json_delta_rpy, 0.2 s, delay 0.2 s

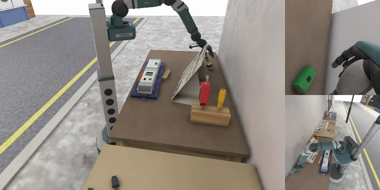R 765 -66 73, 24 -44 -87, 87 49 0, 48, tips 15 4 124, 15 90 126, 6 44 74. Base. Camera -135 -1376 688, 20 82 -54, 97 -25 -3

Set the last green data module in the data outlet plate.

{"arm": {"position": {"x": 0.0, "y": -0.1, "z": -20.7}}}
